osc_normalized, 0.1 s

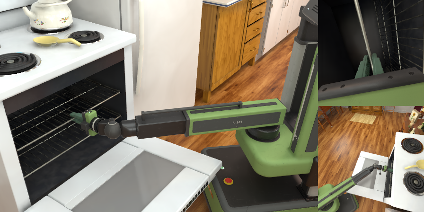R 934 -136 601, 70 -70 -13, -9 9 -99, 11. Camera 736 1192 1451, -13 -84 -52, -99 15 1

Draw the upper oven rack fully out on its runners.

[-0.076, 0.072, 0.000, 0.000, 0.000, 0.000, 0.88]
